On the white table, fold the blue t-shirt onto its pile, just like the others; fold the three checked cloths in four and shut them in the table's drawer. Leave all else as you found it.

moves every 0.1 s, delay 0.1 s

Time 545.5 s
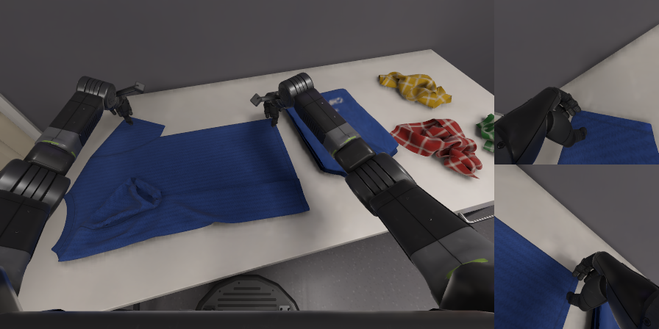C555 R522642396500600500475500597031t514524625i521570626m504570626r488571622l472573609e565595303 L396642399498600505539505408032t515476625i521430625m504430625r488429622l472427609e405589295 E500554

R500499499
E508500
E529500
E552500
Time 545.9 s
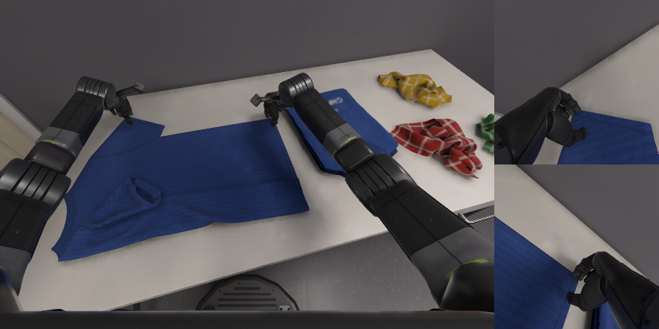C555 R522642396500600500475500597031t514524625i521570626m504570626r488571622l472573609e565595302 L396642399498600505538505408032t515476625i521430625m504430625r488429622l472427609e405588295 E500554

E562500
E550500
hold
hold
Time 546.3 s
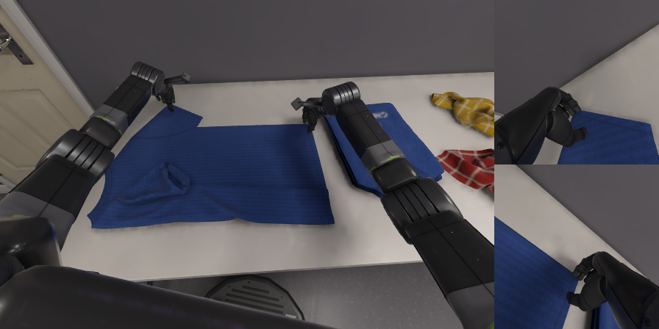C555 R557642388500600500496500600031t514524625i521570626m504570626r488571622l472573609e578595287 L435642417499600505518505402032t515476625i521430625m504430625r488429622l472427609e421588314 E512554

hold
hold
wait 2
R500503501 L497502500499500500500
R500506503 L494506502498500500500
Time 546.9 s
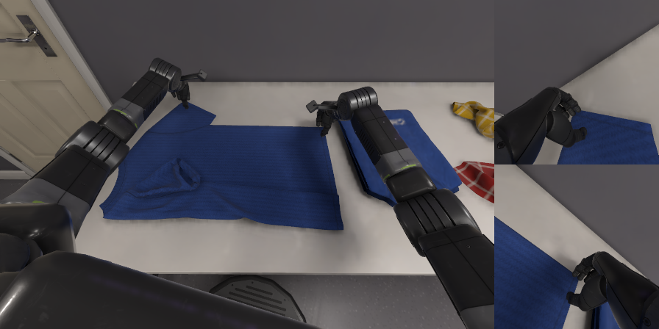C555 R564642385500600500501500600031t514524625i521570626m504570626r488571622l472573609e581595284 L443642420500600505513505401032t515476625i521430625m504430625r488429622l472427609e425588317 E515554

R499508504 L493508503498500500500
R499507503 L495507501498500500500
R500506501 L497506500
R501505500 L499504500
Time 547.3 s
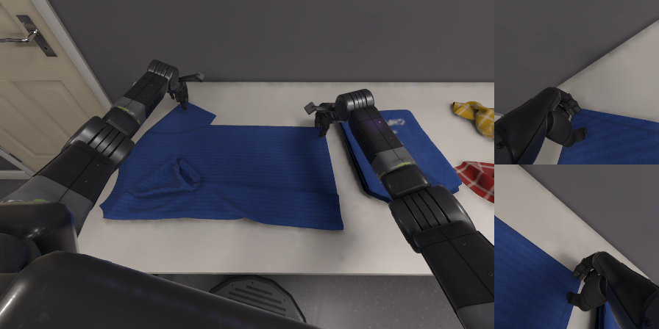C555 R563645387500600500501500600031t514524625i521570626m504570626r488571622l472573609e578594285 L440645421500600502513502401032t515476625i521430625m504430625r488429622l472427609e428587319 E515554

R500505499 L500504499500500500500
R500505499 L500504499
hold
hold
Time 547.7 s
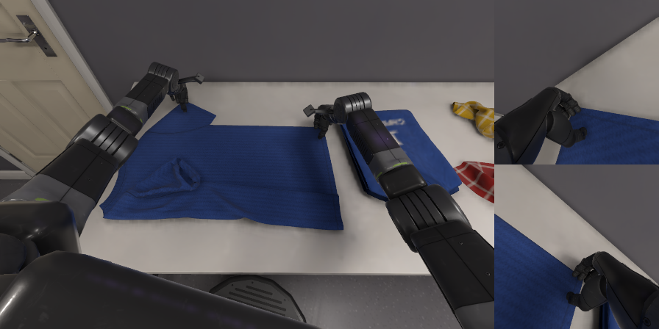C555 R563647387500600500501500600031t514524625i521570626m504570625r488571622l472573609e577594285 L440647422500600502513502401032t515477625i521430625m504430625r488429622l472427609e430586320 E515554

Rt501499500 L500502498
hold
hold
Rt501502500i500498500m500498500r500498500l500498500 Lt500496500i500501500m500501500r500505500l500505500
Rt501505499m500499499r500495500l500495500 Lt501490498i500504499m500502499r500506500l500506500
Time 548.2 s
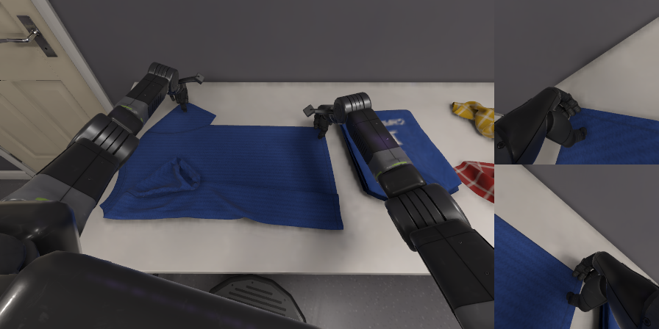C555 R563647388500600500501500600031t514523625i521570626m504570625r488571622l472573609e577594286 L440647422500600502513502401032t515476624i521430625m504430625r488429622l472427609e430586321 E515554

Rt501509498i500495499m500498499r500493500l500494500 Lt501483496i500508498m500504499
Rt501510498i500495499m500498500l500495500 Lt501485496i500508498m500504499r500503500
Rt501513497i500493498m500497500 Lt502483494i500509498m500506499l500502500
Rt502517495i500491498m500495499r500498500 Lt501489496i500507499m500505499r500502500l500502500
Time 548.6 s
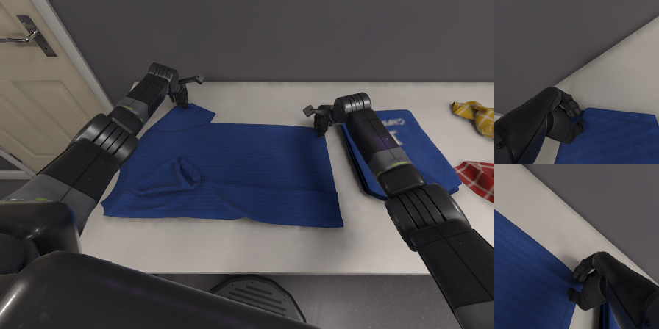C555 R563648387500600500501500600019t515532623i521565625m504567625r488564622l472566609e577594286 L440648422500600502513502401009t516460621i521438623m504434624r488436622l472433609e430586320 E515554

Rt501512496r500498500l501498500 Lt500496499i500503500m500503500r500503500l501503500
Rt500503500i500498500r500497500l501497500 Lt499504503i500500501r500503500l501503500
Rt499496502m500499501r500497500l500497500 Lt499507503i500499501m500500501r500503500l500503500
Rt499495502i500500501l500497500 Lt500506503
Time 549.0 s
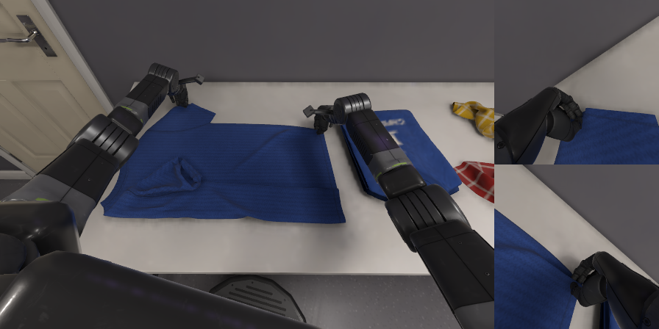C555 R563648387500600500501500600004t516542621i521559624m504563624r488561622l473563609e577594286 L440648422500600502513502401002t516456620i521442623m504438624r488439622l473437609e430587320 E515554

Rt499495502i500501501r500498500 Lt500508502i500497501m500499501r500499500l500499500
Rt500500501i500499500m500498500r500498500l500498500 Lt499509503i500496502m500500501r500497500l500497500
Rr500498500l500498500 Lt499508502i500495502
Rt501508498i500495499m500497500r500498500 Lt500504501m500498501r500502500l500502500
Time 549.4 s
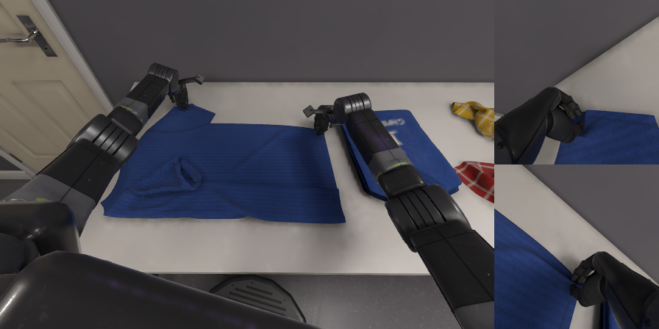C555 R563648387500600500501500600006t516539622i521559624m504562624r488558622l472560609e577594286 L440648422500600502513502401011t515465623i521440625m504438625r488438622l472436609e430587320 E515554

Rt501511496i500493498m500496499r500498500l500498500 Lt501492498i500503499m500501500r500505500l500505500
Rt500508497 Lt502482494i500508497m500504498
Rt500505499i499496499m500498500r500498500l500498500 Lt502478492i500511496m500506498
Rt501510496i499493498m500497499 Lt502480491i500511496m500506498
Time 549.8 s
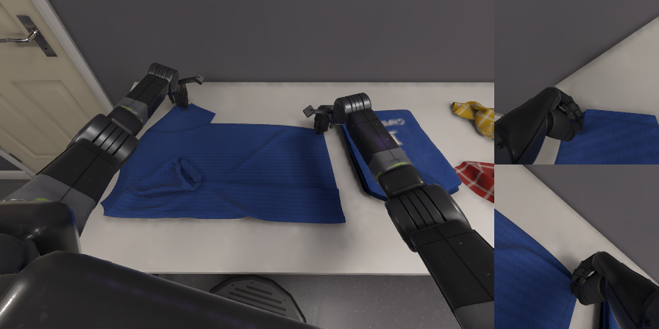C555 R563648387500600500501500600001t516542622i521557624m504559624r488556622l472558609e577594286 L440648422500600502513502401000t516455620i521444623m504440624r488442622l472440609e430586320 E515554

Rt501511496m500496499 Lt502484492i499510496m500505498r500501500l500501500
Rt502520491i500487496m500493498r500499500l500499500 Lt503485492i499511496r500502500l500502500
Rt502521490i499487495l500499500 Lt503485492i499512495m500503499
Rt503523488i499485494m500492497r500498500l500498500
Rt503524488i499484494 Li499513495m500503499r500501500l500501500
Rt503525488m501492497r500498500l500498500 Lt503485492r500501500l500501500
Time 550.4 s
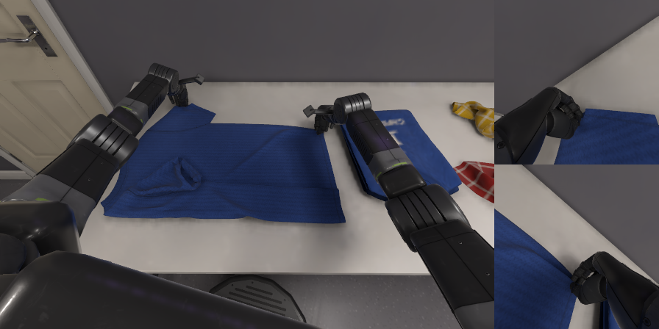C555 R563648387500600500501500600000t516543622i521557625m504557625r488554622l472556609e577594286 L440648422500600502513502401000t515450619i521444623m504445622r488444622l472442609e430587320 E515554

Ri499484493 Lm500503499
Rt503526487i499483493m501491496r500499500 Li499514495r500501500l500501500
Rr500499500l500499500 Lt504485492m501503499
Lm501504499r500501500
Rr500499500 Lt504484492i500514494l501501500
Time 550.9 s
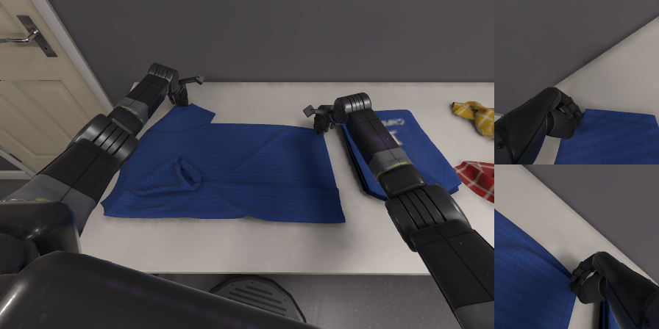C555 R563648387500600500501500600000t517543623i523556625m504557625r488552622l472554609e577594286 L440648422500600502513502401000t514450619i520444624m504446622r488446622l472444609e430586320 E515554

Lr500501500
hold
Lt504483491i500515494l500501500
Lm500504498r500501500
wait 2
